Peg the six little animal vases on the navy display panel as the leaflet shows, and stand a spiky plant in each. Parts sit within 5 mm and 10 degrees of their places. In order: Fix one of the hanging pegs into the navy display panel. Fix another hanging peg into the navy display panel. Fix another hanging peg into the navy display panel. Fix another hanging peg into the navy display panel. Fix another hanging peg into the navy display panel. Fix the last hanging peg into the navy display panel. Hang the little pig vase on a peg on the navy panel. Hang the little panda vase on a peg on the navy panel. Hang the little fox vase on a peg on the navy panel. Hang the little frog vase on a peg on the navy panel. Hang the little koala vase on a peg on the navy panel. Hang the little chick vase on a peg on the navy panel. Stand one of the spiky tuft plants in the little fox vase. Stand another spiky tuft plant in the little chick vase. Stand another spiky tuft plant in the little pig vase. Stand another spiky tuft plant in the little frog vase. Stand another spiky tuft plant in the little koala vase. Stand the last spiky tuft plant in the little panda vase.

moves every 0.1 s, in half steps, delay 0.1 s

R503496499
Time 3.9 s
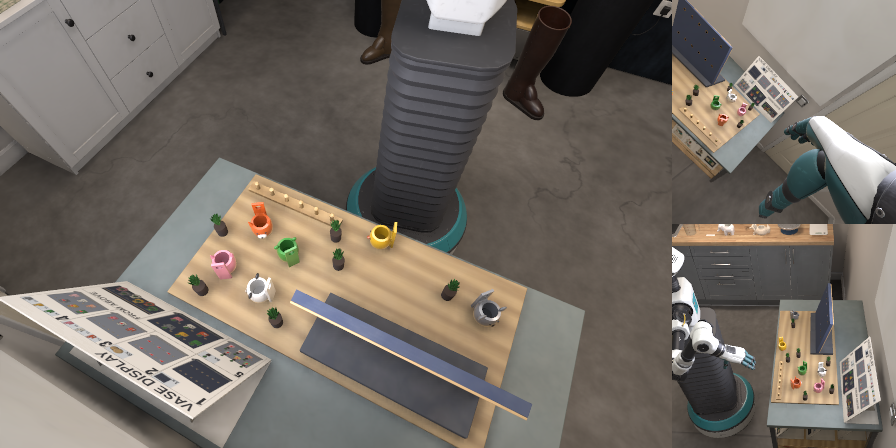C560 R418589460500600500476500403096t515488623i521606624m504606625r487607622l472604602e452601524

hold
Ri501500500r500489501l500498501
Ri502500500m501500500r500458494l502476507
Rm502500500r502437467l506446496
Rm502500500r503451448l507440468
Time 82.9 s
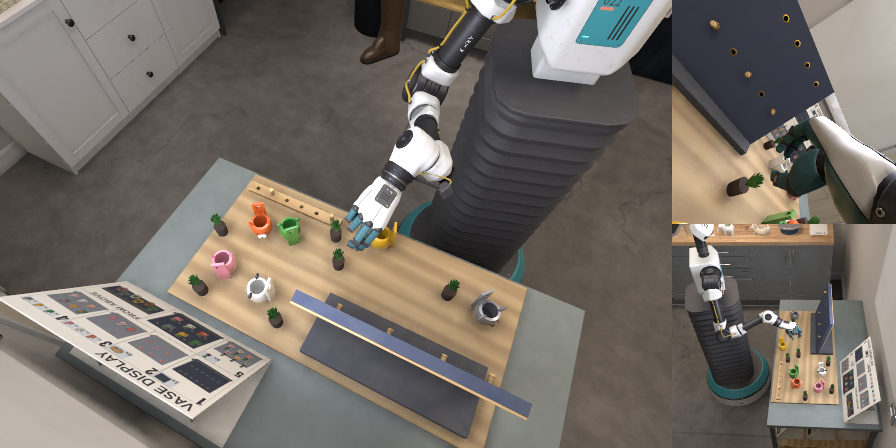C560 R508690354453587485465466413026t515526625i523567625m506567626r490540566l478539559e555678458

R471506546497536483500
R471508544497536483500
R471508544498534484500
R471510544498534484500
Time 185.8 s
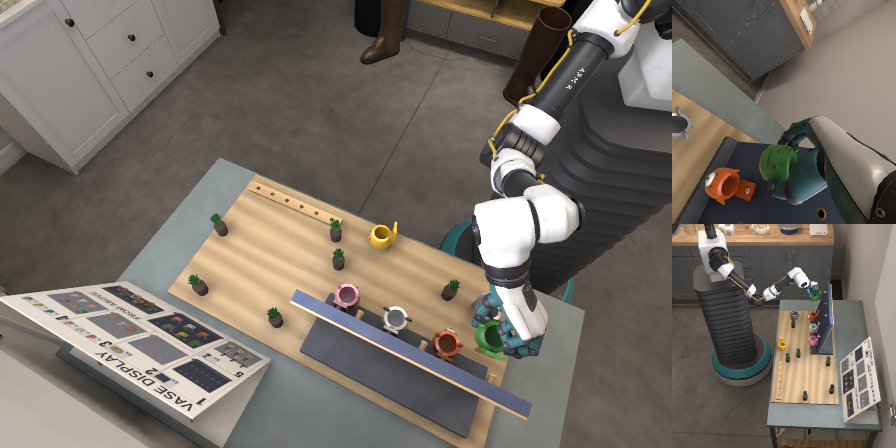C560 R565669295473593476578507437047t516515624i524577625m507576625r490542556l478542551e587656384

R501494483499506502500
hold
hold
hold
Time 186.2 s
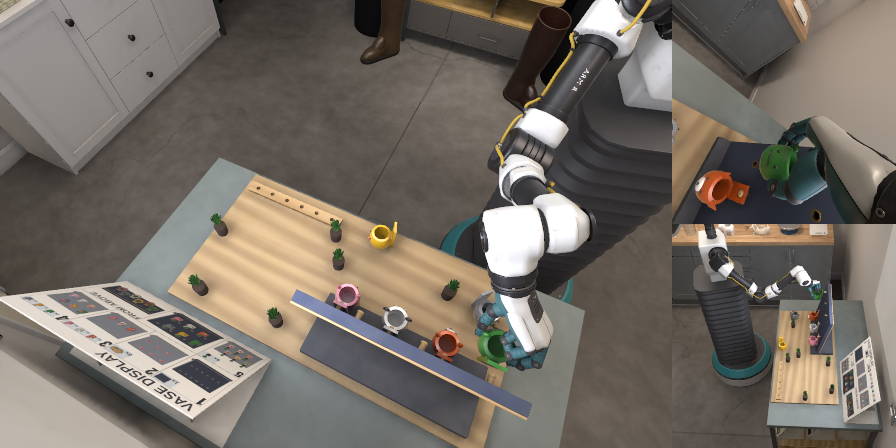C560 R565668291471593477575507434047t516515624i524577625m507576625r490542556l478542551e590655380

R502496496496500500500
R498496490493500501500
R495498487495500502500
R495496487
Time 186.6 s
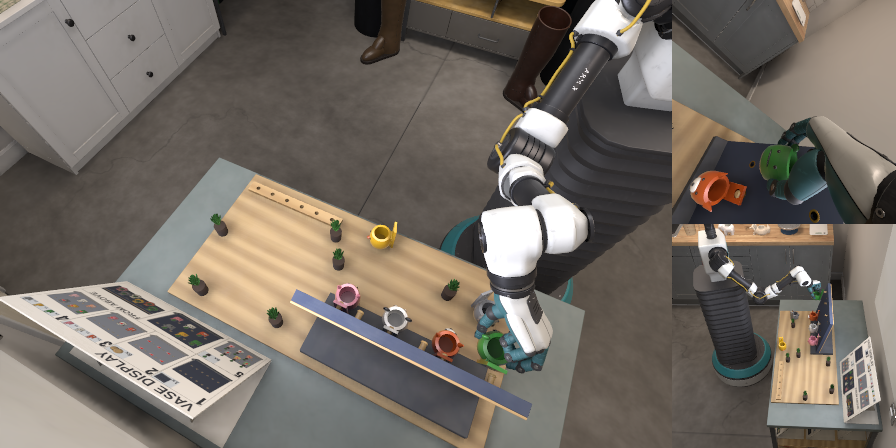C560 R564668290471592474575505434047t516515624i524577625m507576625r490542556l478542551e590655380

R497498488497500501500
R498498490
R497500492
R499500493
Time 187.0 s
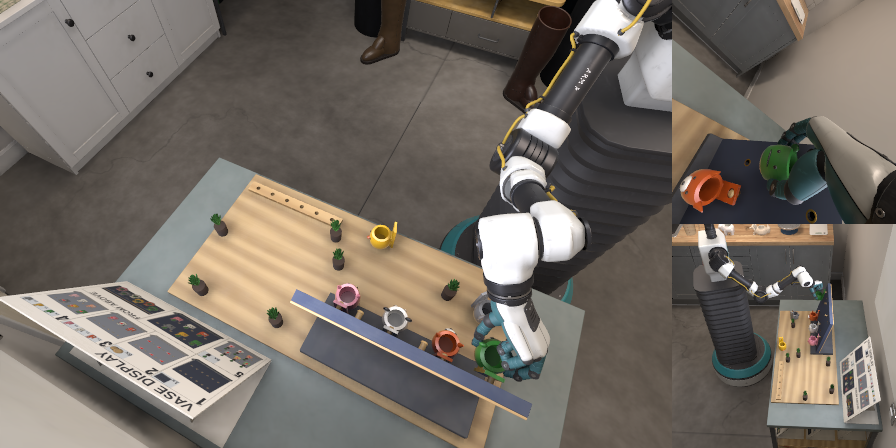C560 R563669287470592473575505434047t516515624i524577625m507576625r490542556l478542551e590654378

R500500496
R501500498
R501498498
R501498498
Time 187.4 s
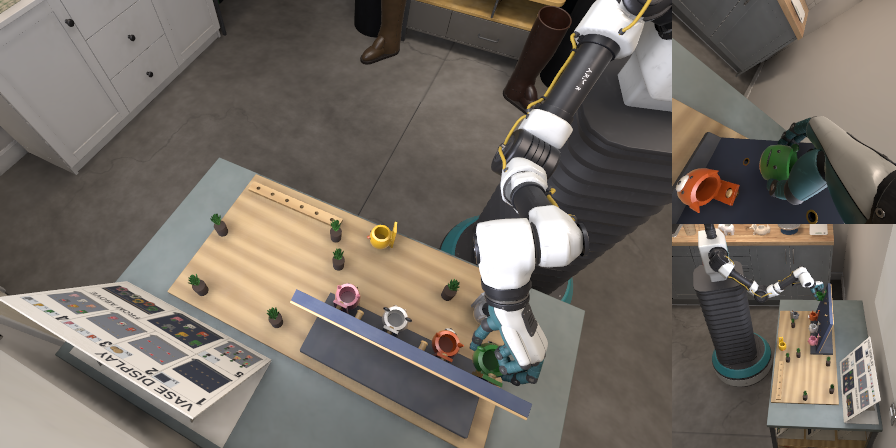C560 R562670286470592473575505434047t516515624i524577625m507576625r490542556l478542551e591653377

hold
hold
hold
Rt500509499i500495499m499496498r500501500
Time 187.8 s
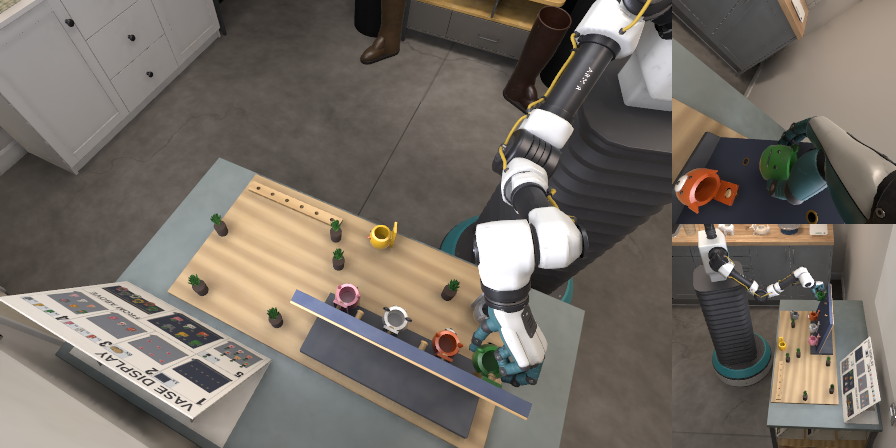C560 R562670285470592473575505434047t516515624i524577625m507576625r490542556l478542551e591653377

R504498502t500503500i500498500m500498500r500501500
Rt500499500i500501500m500501500r500499500
Rt500497500i500503500m500503500r500499500
Rt500496500i500505500m500505500
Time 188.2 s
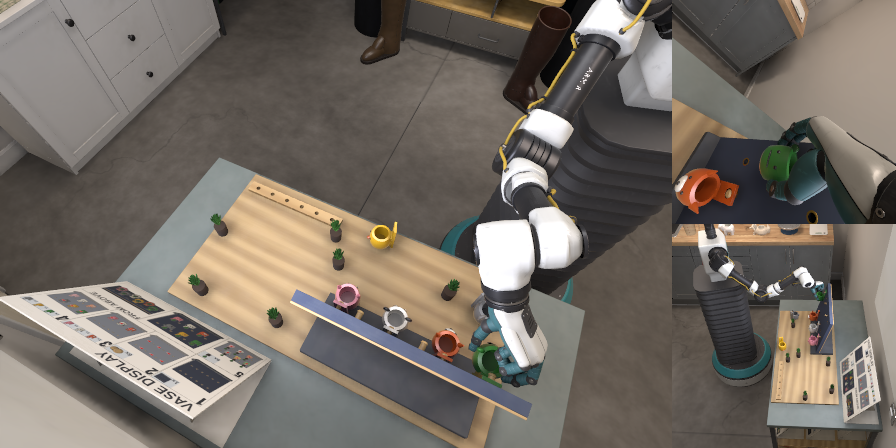C560 R562670285470591473575505434050t516513624i524578625m507577625r490542556l478542551e591653377

Rt500484500i500516500m500517500r500499504l500498503
Rt500484500i500517500m500518500r500499503
Rt500489500r500499507l501498506
Rl501500504
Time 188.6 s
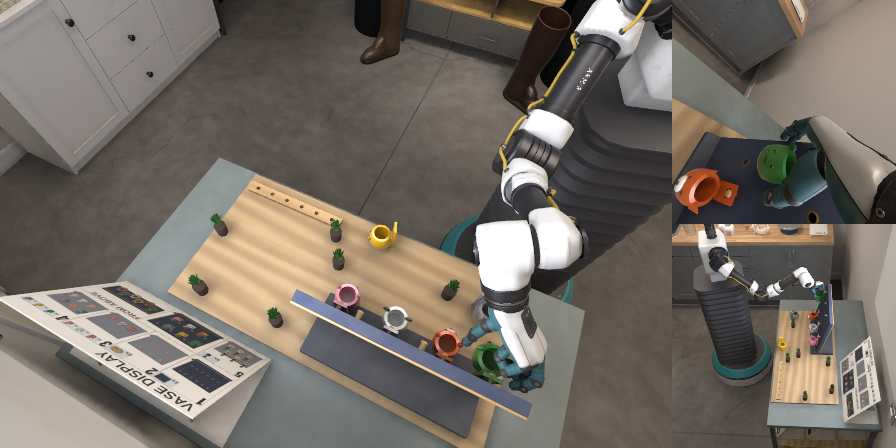C560 R562670285470592473575505434082t515497625i524595626m507595626r490541559l478540553e591653377

R504496506l500500502
R511490520t500501500r500500502l500500502
R517484534r500500502
R524480548501498503500
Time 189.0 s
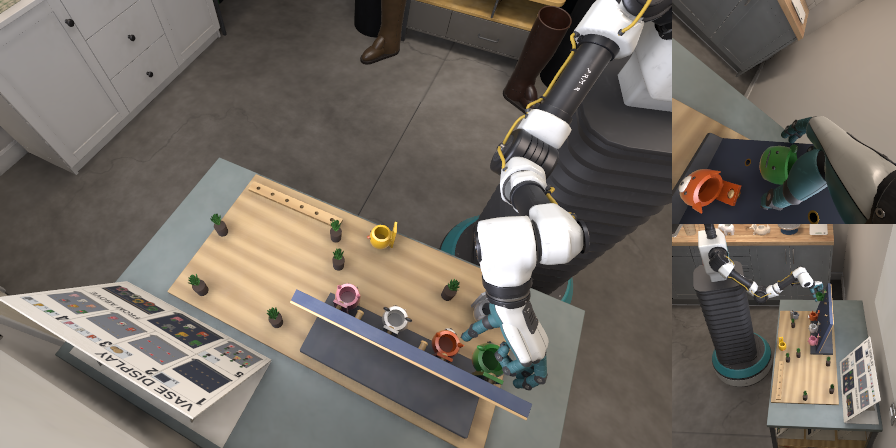C560 R563669289470591473575505434085t515496625i524597625m506597625r490540565l478540558e590655380

R526484554506494507500l500500501
R517490545510488516500
R505498533513482524500
R495504526515480529500
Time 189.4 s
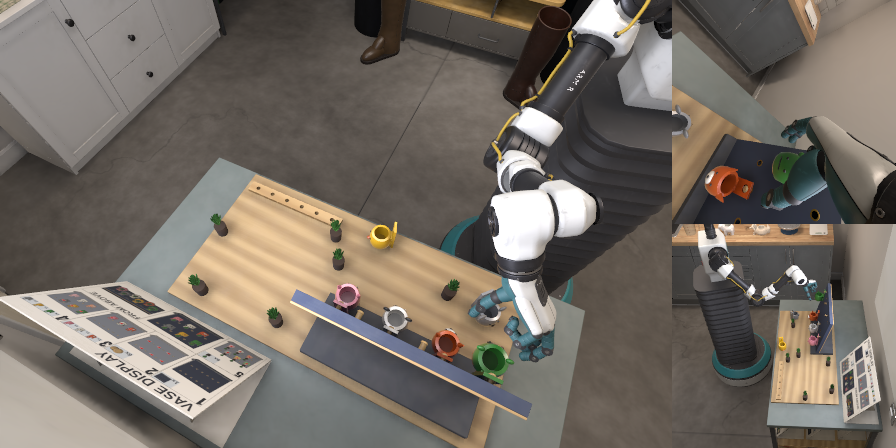C560 R566667297464590475578514439085t515497625i524597625m506597625r490540566l478540559e590659384

R490504526515480531500l501499501
R486504527516480532500
R481504527516480532500
R476504524516480532500
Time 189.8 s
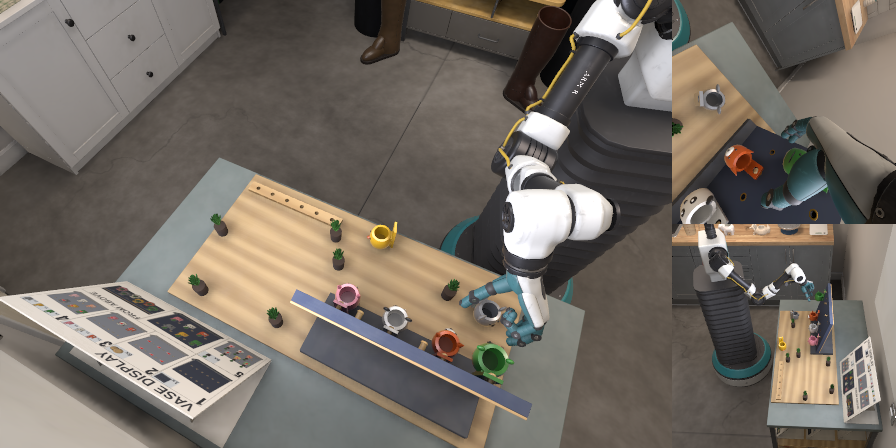C560 R562669303447582478580540456085t515497625i524597625m506597625r490540566l479539560e595660382

R472504523517482530500
R471502520517482530500
R471502520516480532500
R469502521516480532500
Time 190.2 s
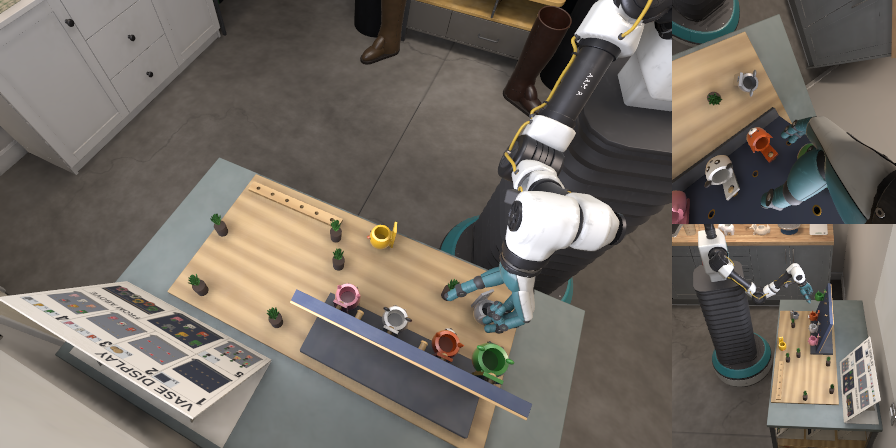C560 R555670308433571479574562473085t515497625i524597625m506597625r490540566l479539560e598660380

R467502520517482530500
R467500520517482530500
R465500519517482530500
R465498519519482531500
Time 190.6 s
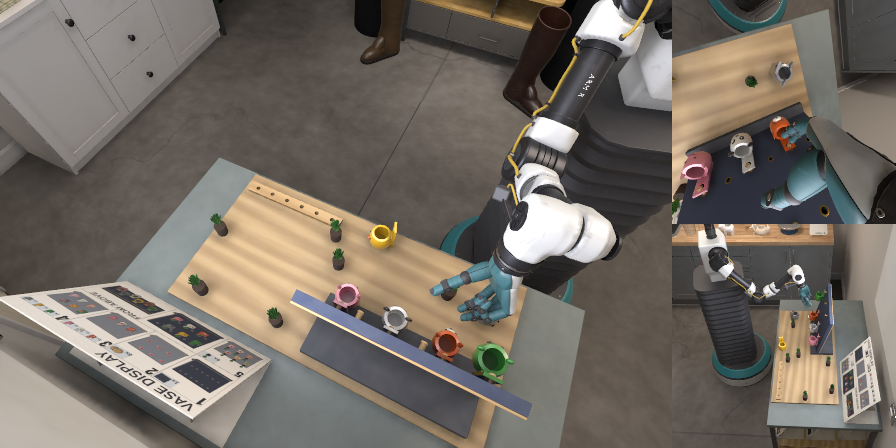C560 R547670311422558477561578491085t515497625i524597625m506597625r490540566l479539560e599662380

R465498519519482531500
R464498517519482531500
R464498517520482529500
R464496517520482529500
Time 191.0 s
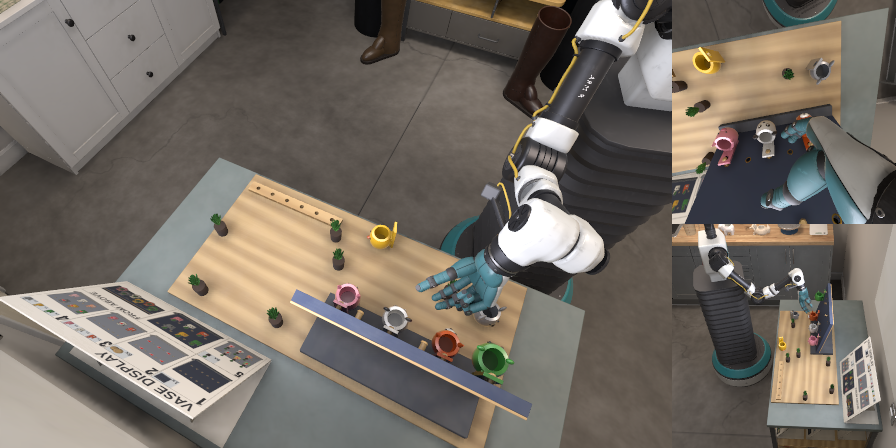C560 R539670315415545474544589510085t515497625i524597625m506597625r490540566l479539560e600663382

R464496517519484531500
R464496517519484531500
R465494515520482529500
R466494513520482529500
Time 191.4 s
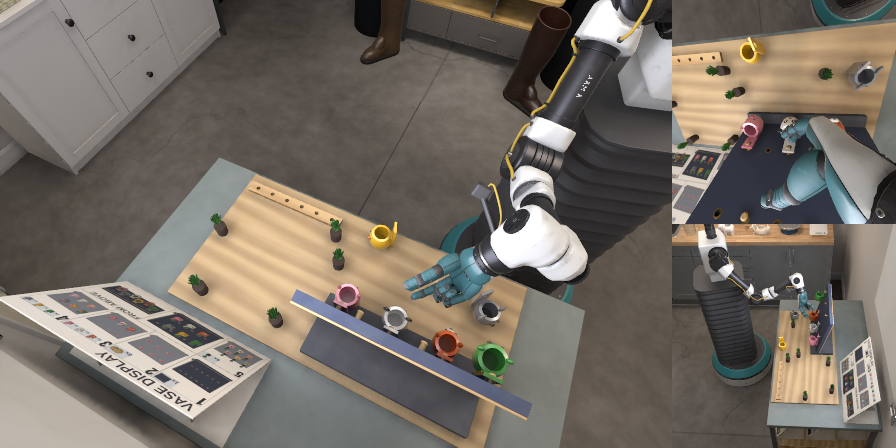C560 R530669317410531468522593528085t515497625i524597625m506597625r490540566l479539560e600665385

R466494513522484530500
R466494513520484529500
R468494512519484526500
R481494509512490517500
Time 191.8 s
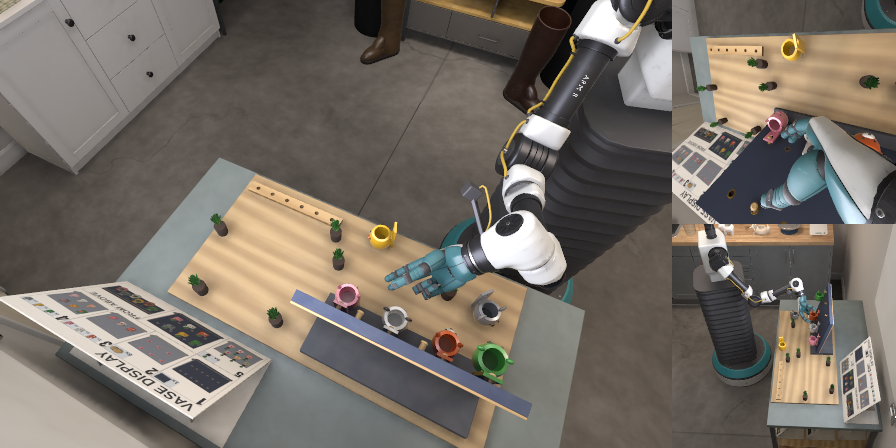C560 R522669319410518461499590543085t515497625i524597625m506597625r490540566l479539560e599667389

R494494504506496507500
hold
hold
R489494506508494512500
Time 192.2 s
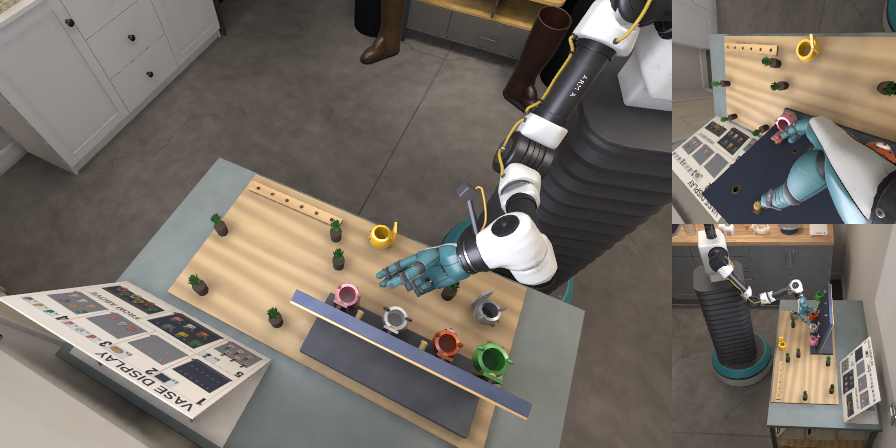C560 R521668320410516459495589546085t515497625i524597625m506597625r490540566l479539560e599667389

R474494510516486523500
R466494513521484527500
R466492511522484530500
R467492509522484530500
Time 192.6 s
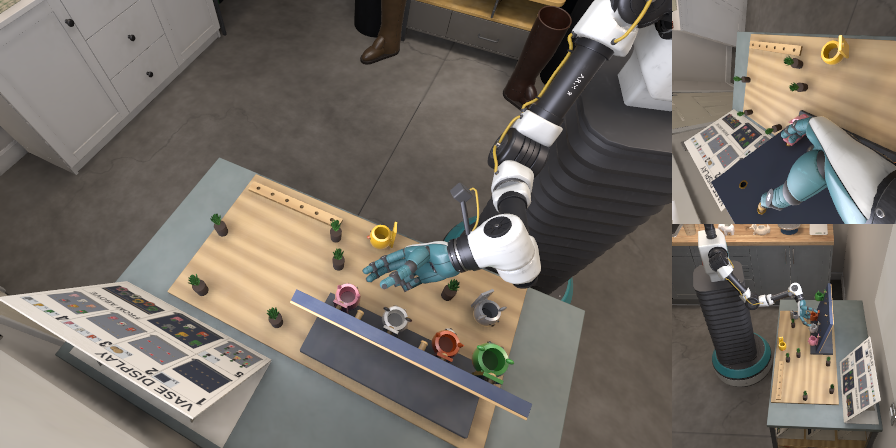C560 R516668321412508453478581554085t515497625i524597625m506597625r490540566l479539560e597669393

R469494510523482528500
R472492509523482528500
R471492511523484528500
R472490509523484528500
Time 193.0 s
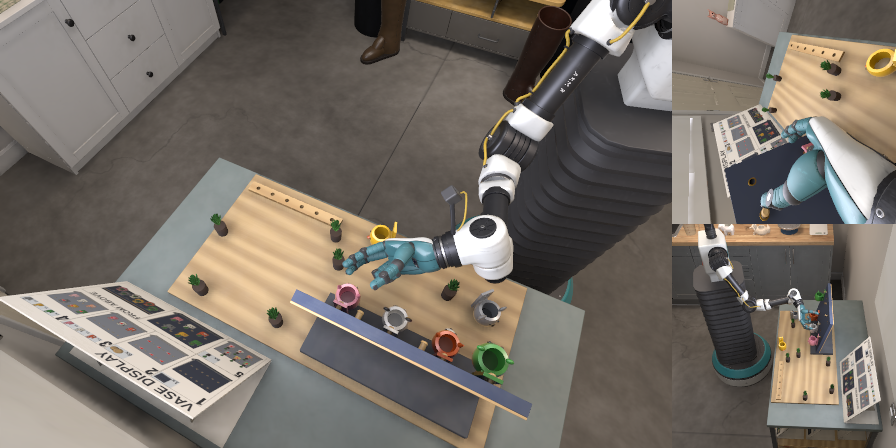C560 R509667322418499443456564563085t515497625i524597625m506597625r490540566l479539560e594670399

R472492509523484528500
R472492509523484528500
R474492510523484526500
R476492509525484527500
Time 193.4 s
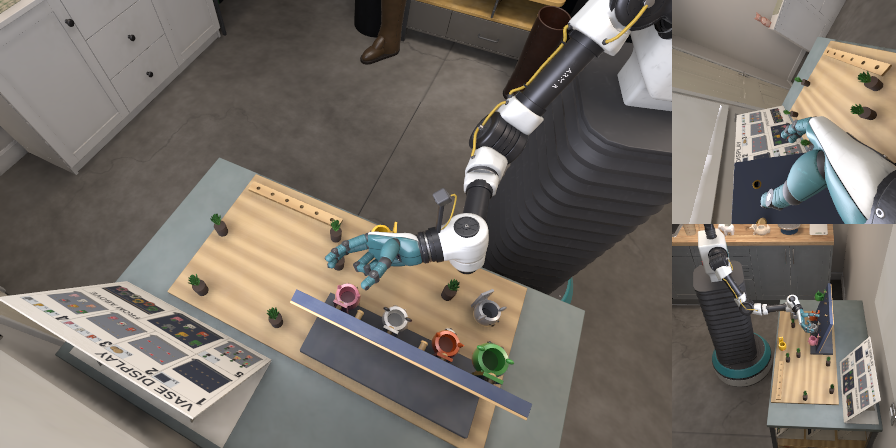C560 R502665324426495433438543566085t515497625i524597625m506597625r490540566l479539560e589670406

R476494509525484527500
R476494509525484527500
R478492510526484525500
R481494509526484525500
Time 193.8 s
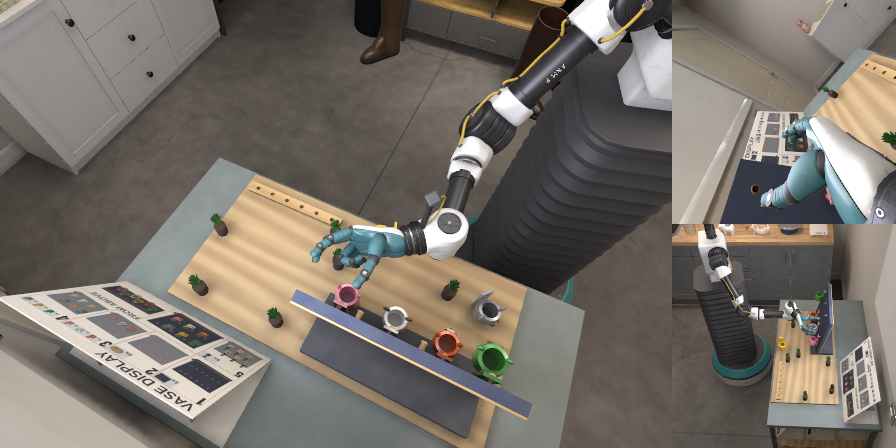C560 R497665325436495423423514563085t515497625i524597625m506597625r490540566l479539560e583668414

R483496508526484525500
R485498509526484525500
R485498509526486525500
R490502508527486523500
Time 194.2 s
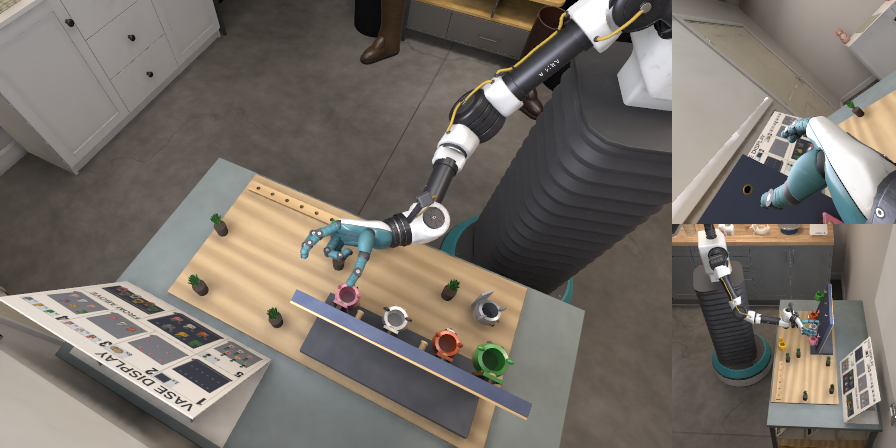C560 R493665326446501416417488554085t515497625i524597625m506597625r490540566l479539560e577664420

R492504507527486523500
R496510509528488526500
R498512510528488526500
R503520508529490524500
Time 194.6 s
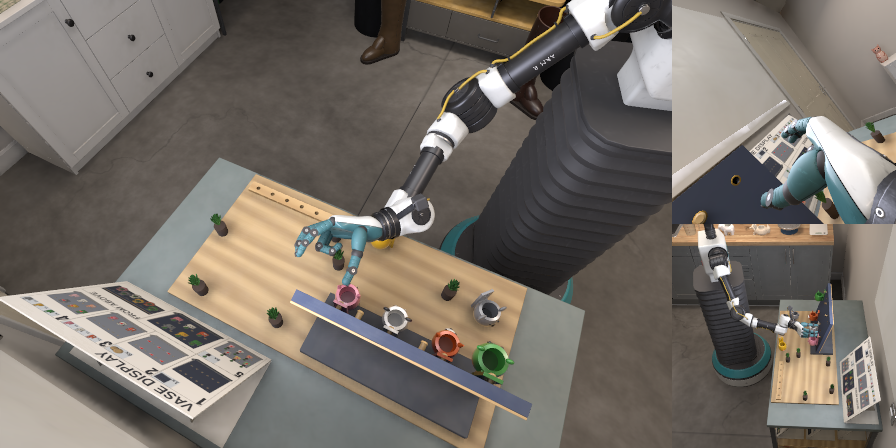C560 R492668327452508413416466543085t515497625i524597625m506597625r490540566l479539560e574662424

R507524510528490526500
R514532508528490526500
R516534509530492527500
R516536507527492528500
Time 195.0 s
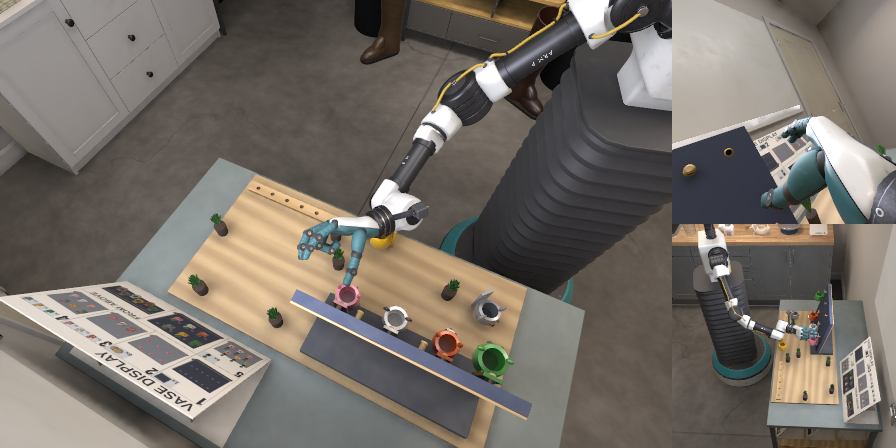C560 R494676329456519412423441526085t515497625i524597625m506597625r490540566l479539560e572660428

R517536506525492527500
R512530499521494522500
R506520492515496516500
R502510490507496508500
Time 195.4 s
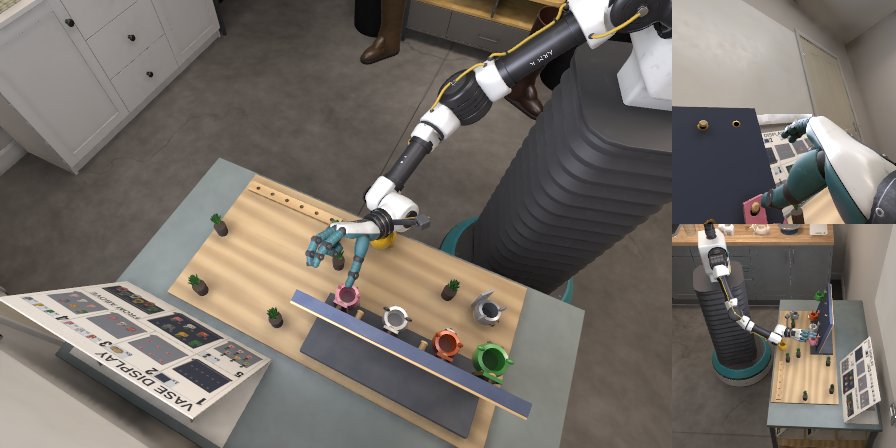C560 R495683329456525414433427513085t515497625i524597625m506597625r490540566l479539560e572660427

hold
hold
hold
hold
hold
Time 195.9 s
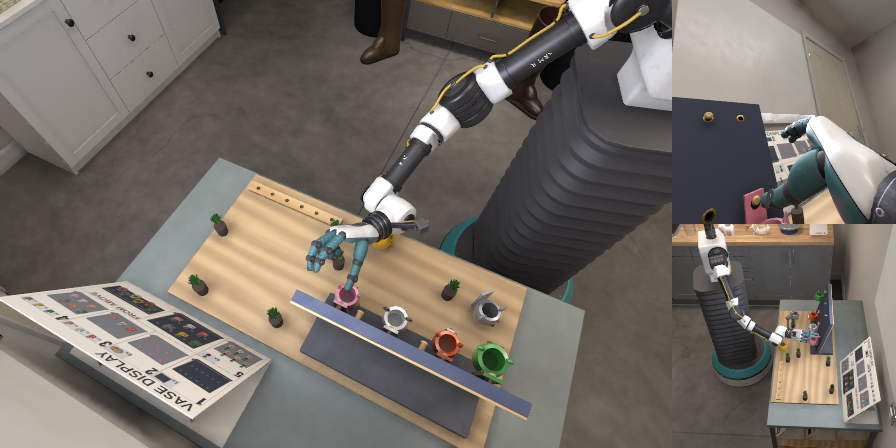C560 R495684329456526414434426512085t515497625i524597625m506597625r490540566l479539560e572660426

hold
R503494499
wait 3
R499498488
R495502478502500501500
R494502475
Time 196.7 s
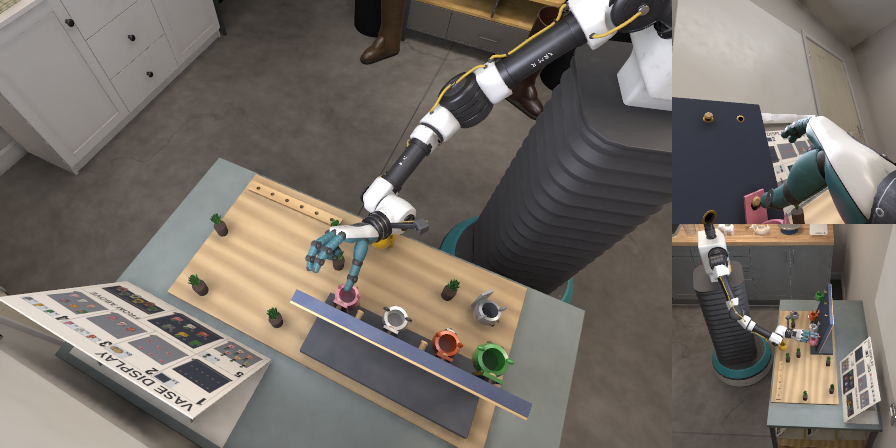C560 R495684327456525414434426512085t515497625i524597625m506597625r490540566l479539560e572660423

R494502480
R496500485
R498500490
R499498493
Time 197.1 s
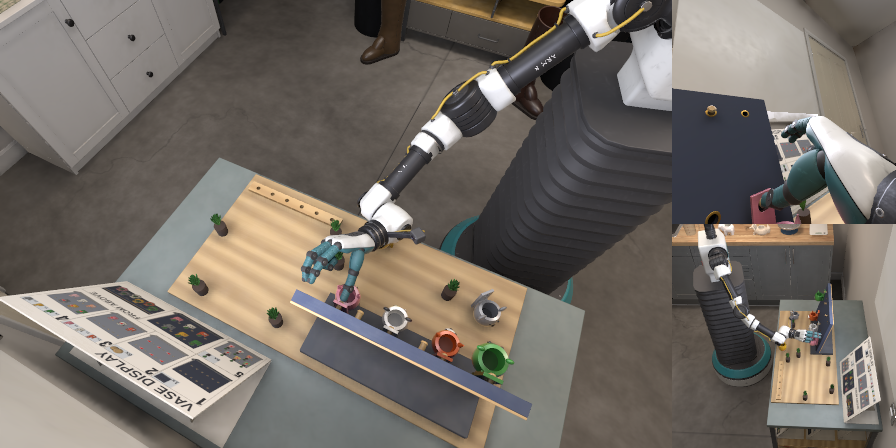C560 R493685323456526414434426511085t516497625i524597625m506597625r490540566l479539560e572659418

R499498493t499500500
hold
hold
R506494507
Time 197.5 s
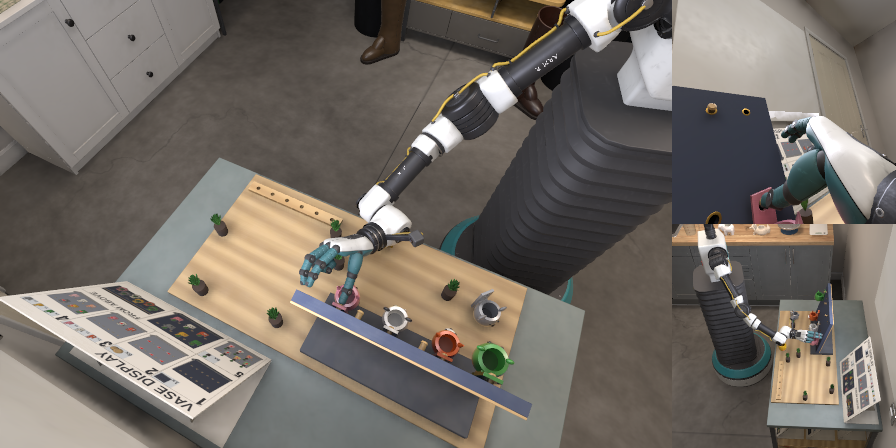C560 R492685322457526414434426511085t515497625i524597625m506597625r490540566l479539560e572659416

R509492513
hold
R506494505
hold
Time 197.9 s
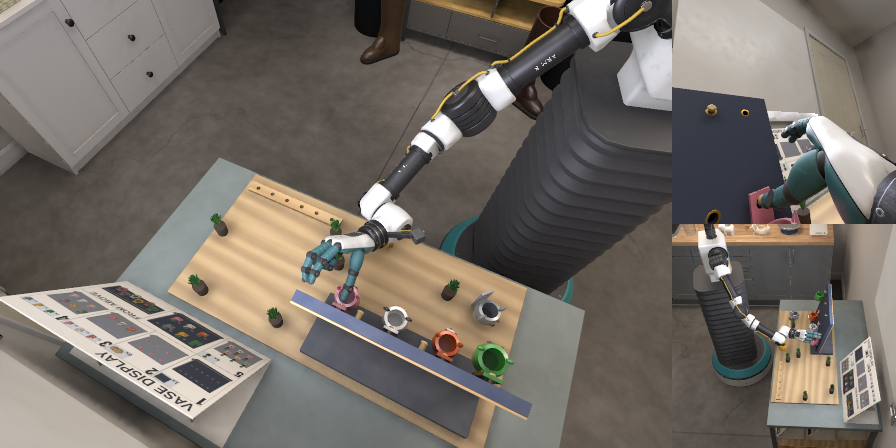C560 R493685323456526414434426511085t515496625i524597625m506597625r490540566l479539560e572659419

hold
R507486510492500499500
R509474515485498495500
R507462514475496493500
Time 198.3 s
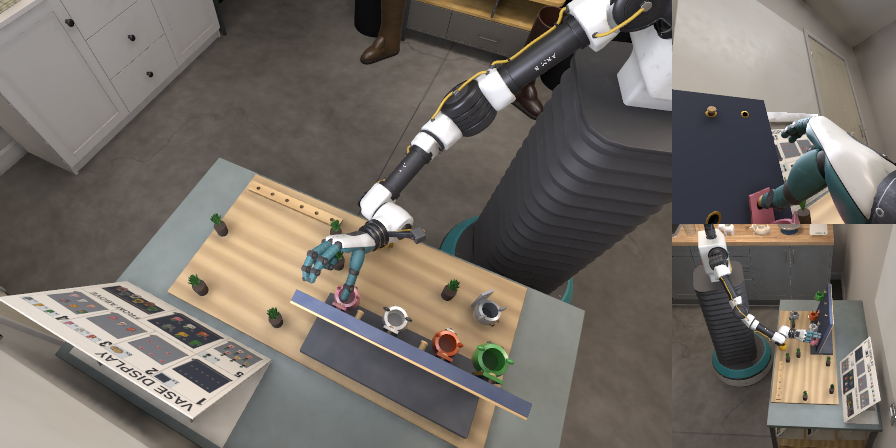C560 R494684324457525413434426512085t515496625i524597625m506597625r490540566l479539560e572659420

R506452507467494491500
R505448502464492492500
R504446500461492493500
R506448501461494493500
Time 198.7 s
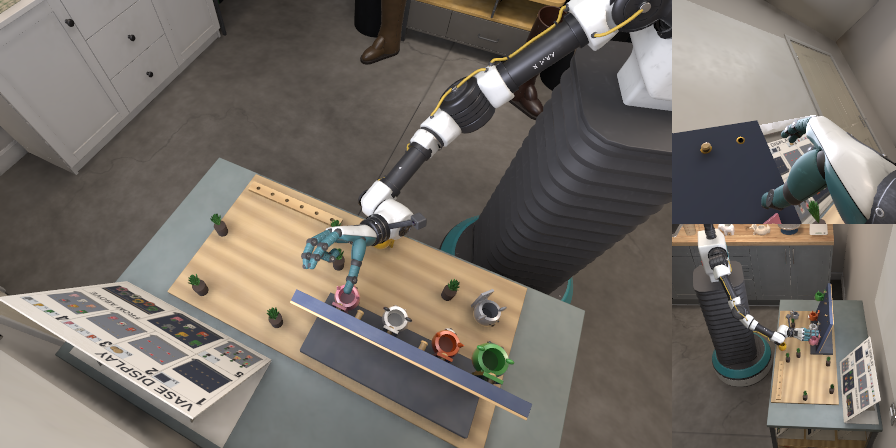C560 R494674326462505408428435526085t515497625i524597625m506597625r490540566l479539560e572659421

R509450500461494493500
R509450500463494494500
R511452500463494494500
R513454501461494493500
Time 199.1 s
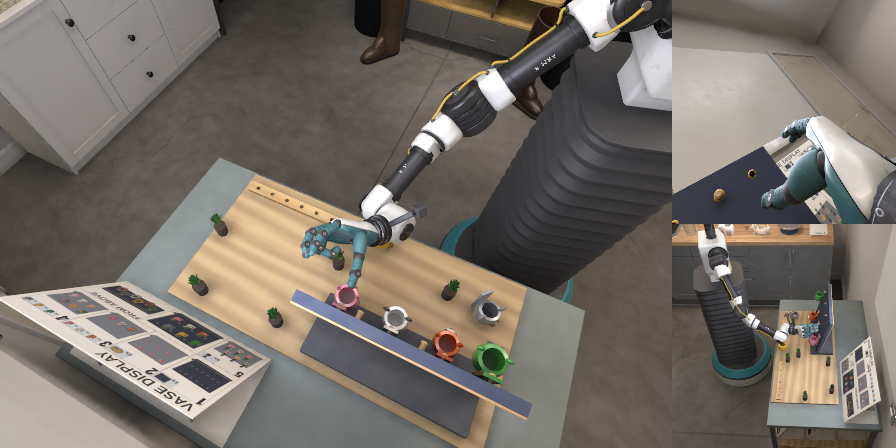C560 R496663326466481408424448539085t515497625i524597625m506597625r490540566l479539560e572659417

R513456499461492493500
R513456499463492494500
R515458500463494494500
R517460501461494493500
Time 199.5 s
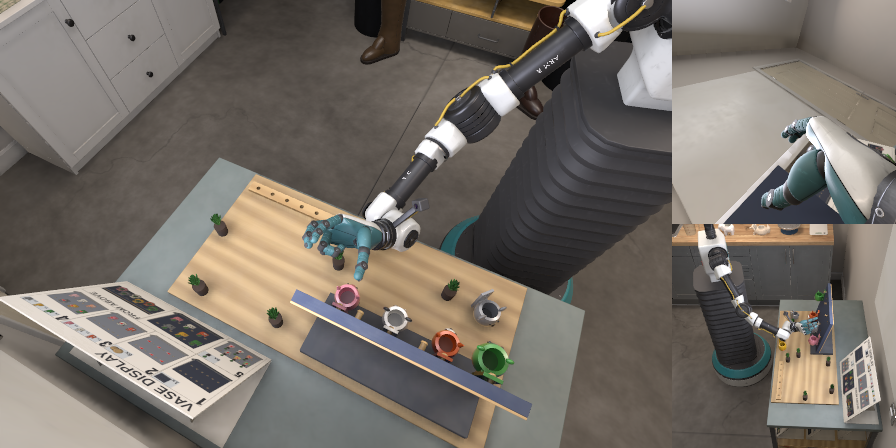C560 R498654326469458415420463547085t515497625i524597625m506597625r490540566l479539560e574659412

R519464502461494493500
R522466501460494495500
R523470504462494496500
R524472504462494496500
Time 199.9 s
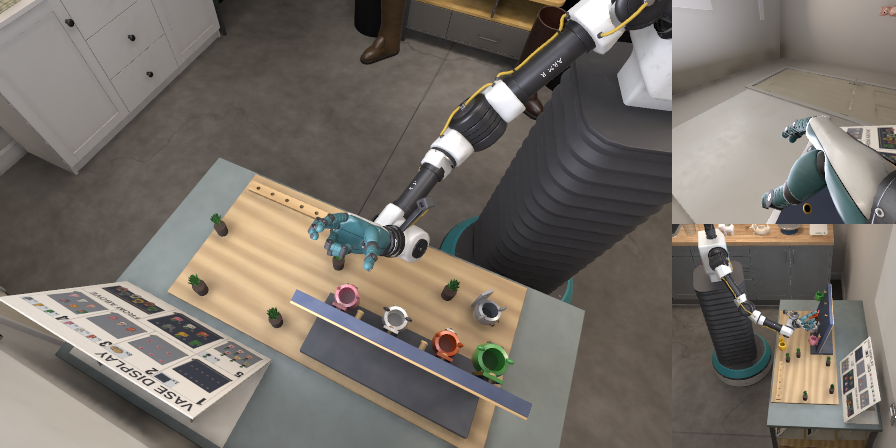C560 R501646326471437428416481551085t515497625i524597625m506597625r490540566l479539560e577660406

R526474505460494495500
R527478503461494493500
R528482506463494494500
R530484507462494496500
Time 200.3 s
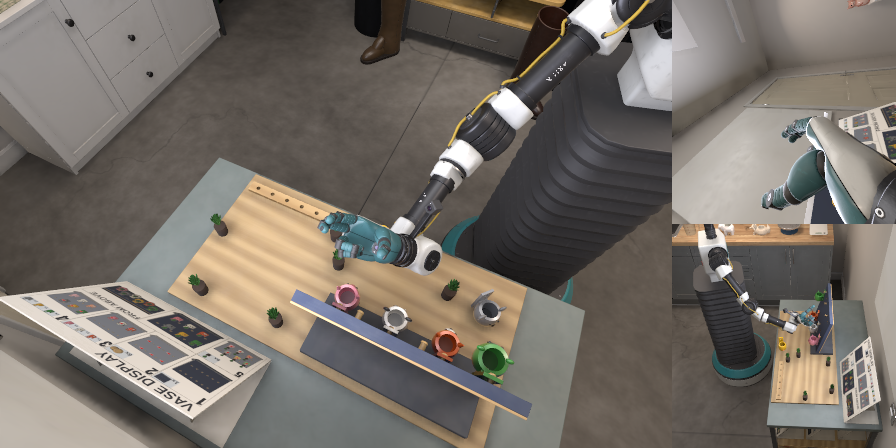C560 R506641328470421447414498550085t515497625i524597625m506597625r490540566l479539560e580661401

R530486507462496496500
R531488505460496495500
R531492505460494495500
R533494504461494498500
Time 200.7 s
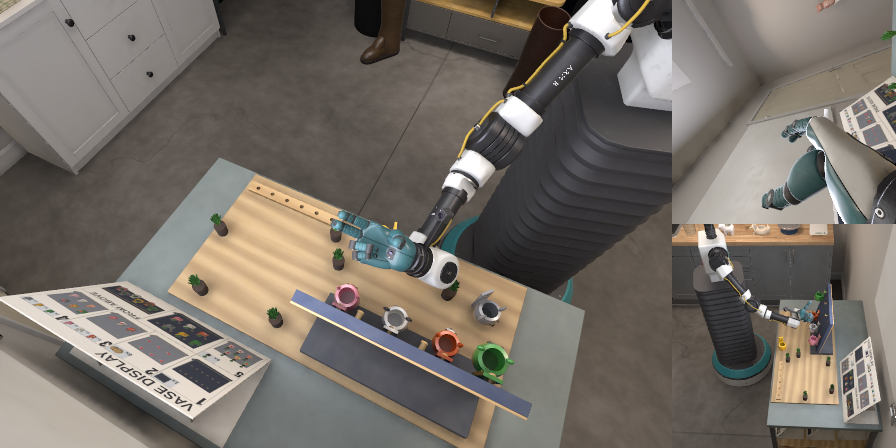C560 R512639329469410470412515545085t515497625i524597625m506597625r490540566l479539560e585661394

R535496505461496498500
R536498508462496496500
R536502508462496496500
R539506507461494498500
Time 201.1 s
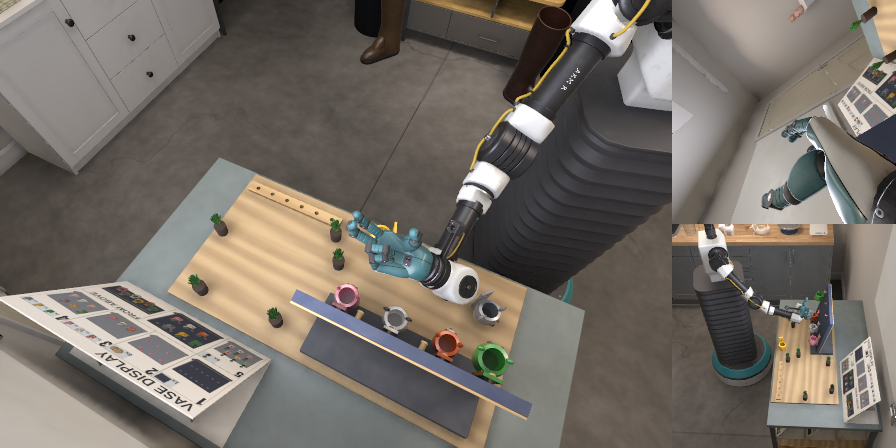C560 R519639331468406494411528536085t515497625i524597625m506597625r490540566l479539560e590661388

R540510505460494497500
R541514507460496495500
R539514507464496497500
R525506503478498499500
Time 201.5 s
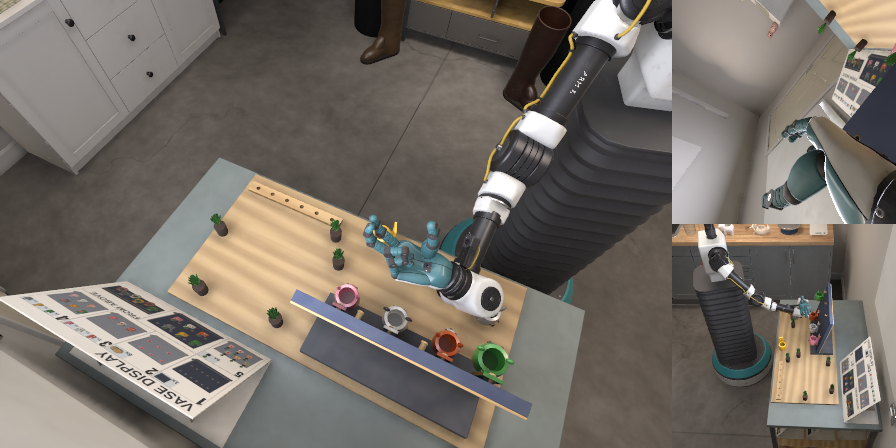C560 R526643333465408519411539523085t515497625i524597625m506597625r490540566l479539560e595661383

R510500502491500500500
hold
R503496503
hold
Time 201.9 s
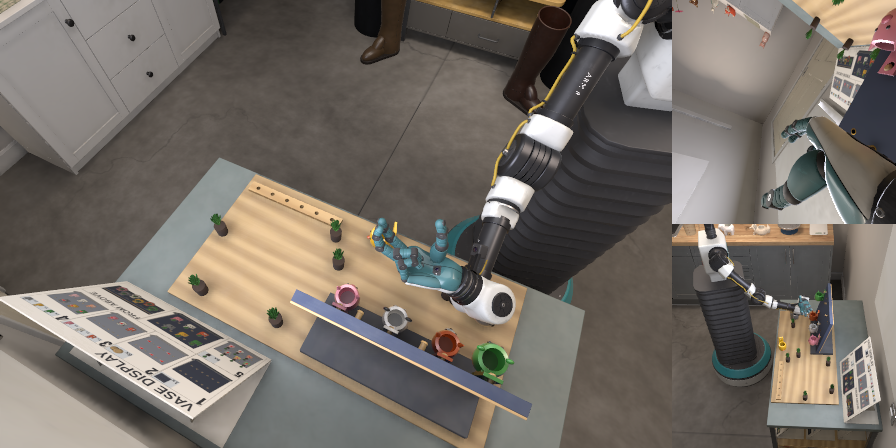C560 R528644333465410525411540520085t515497625i524597625m506597625r490540566l479539560e596661382

R505498502497500501500
R521506503485498500500
R534516502470496498500
R543522502461496498500
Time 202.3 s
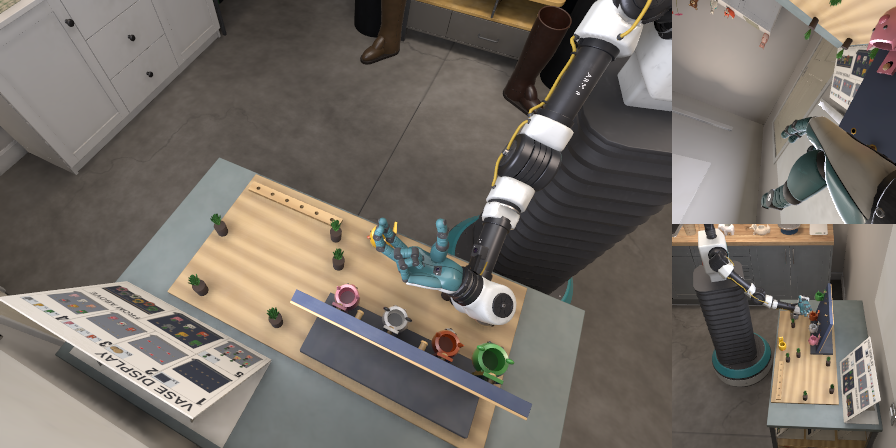C560 R530645334464412531411542517085t515497625i524597625m506597625r490540566l479539560e599661380

R543526502459498499500
R541526501461498500500
R539526500461498498500
R538526499461498498500
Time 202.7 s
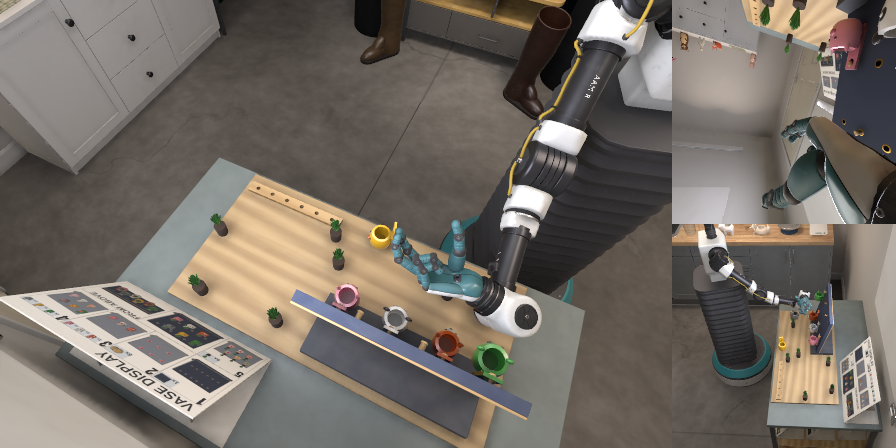C560 R539652334463424554411545502085t515497625i524597625m506597625r490540566l479539560e604660375

R538528498461500500500
R537530495461500500500
R538528493461502500500
R536528492461502500500
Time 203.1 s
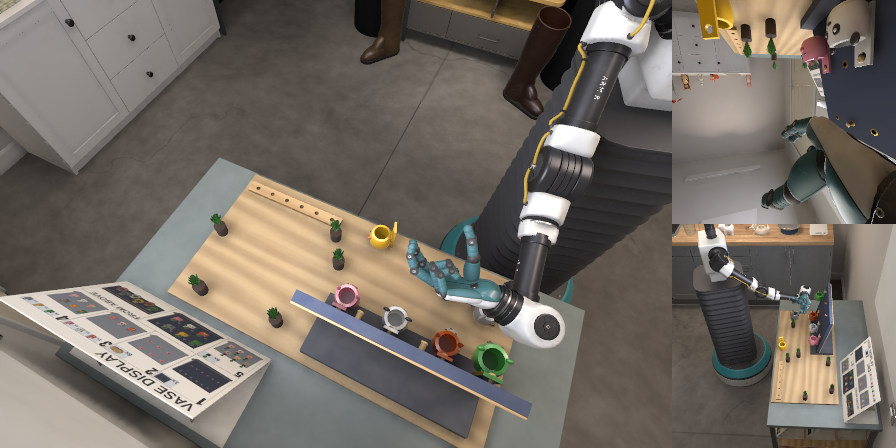C560 R546659334462443573411545489085t515497625i524597625m506597625r490540566l479539560e610657370

R536528492461502500500
R536528492461502500500
R535530490461502500500
R534530487461504500500
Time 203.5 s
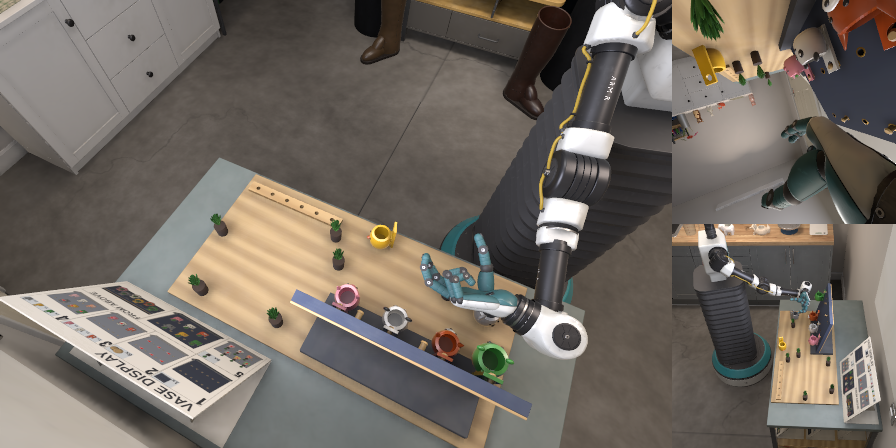C560 R552666333463462585411541479085t515497625i524597625m506597625r490540566l479539560e613655367

R535530485461506500500
R535530485461506500500
R535530485461506500500
R535530485462506502500
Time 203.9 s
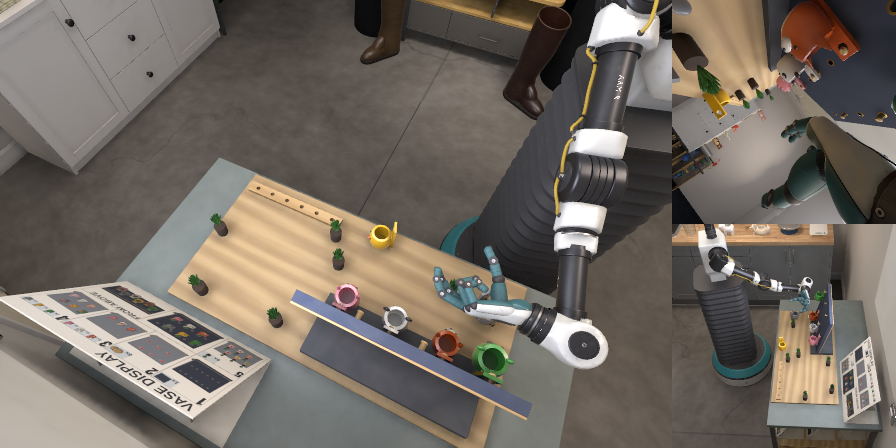C560 R560675329467491594410533471085t515497625i524597625m506597625r490540566l479539560e618651363

R536530483462508502500
R534530483462508501500
R533528480461508500500
R533528480460510502500
